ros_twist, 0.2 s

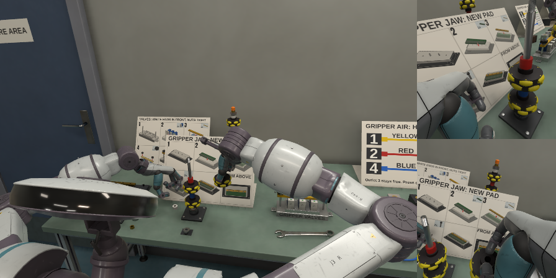R 704 -128 218, 6 33 -94, 98 -18 1, 10, tips 24 35 134, 26 75 136, 9 56 78. L 757 110 77, -18 -34 -92, -88 48 -1, 17, tips 24 -32 133, 26 -84 135, 9 -54 93. Base. Camera -213 -333 798, 88 24 -41, 23 -97 -6

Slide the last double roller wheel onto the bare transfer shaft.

right_twist: {linear: {x: 0.033, y: 0.140, z: 0.179}, angular: {x: 0.02, y: 0.00, z: 0.03}}
right_gripper: {position: 0.000}
right_thumb: {thumb_x: 0.000, thumb_y: 0.000, thumb_z: 0.000}
right_index: {index_x: 0.000, index_y: 0.000, index_z: 0.000}
right_middle: {middle_x: 0.000, middle_y: 0.000, middle_z: 0.000}
left_twist: {linear: {x: 0.032, y: 0.036, z: -0.115}, angular: {x: 0.05, y: -0.05, z: -0.62}}
left_gripper: {position: 0.017}
left_thumb: {thumb_x: 0.000, thumb_y: 0.000, thumb_z: 0.000}
left_index: {index_x: 0.000, index_y: 0.000, index_z: 0.000}
left_middle: {middle_x: 0.000, middle_y: 0.000, middle_z: 0.000}
cmd_vel: {linear: {x: 0.000, y: 0.000}, angular: {z: 0.00}}
